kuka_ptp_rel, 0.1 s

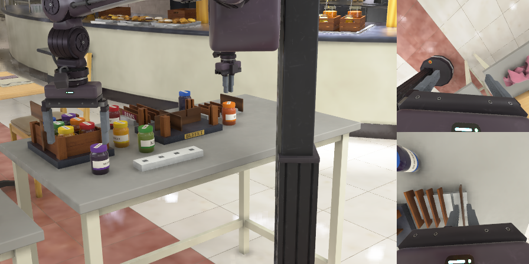R joints -22 100 -68 65 -1 34 -41, 108 -740 92, 0 1 -100, -72 -69 0, 18. L joints 120 80 -130 107 -79 2 -156, 400 421 244, 0 0 -100, 100 -2 0, 110. Torso joints 900. Base. Camera 45 1484 586, 8 -95 -29, -100 -8 -2

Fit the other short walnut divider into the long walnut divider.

R: PTP_REL {A1 -0.04, A2 -0.08, A3 0.20, A4 0.03, A5 -0.20, A6 -0.11, A7 -0.11}
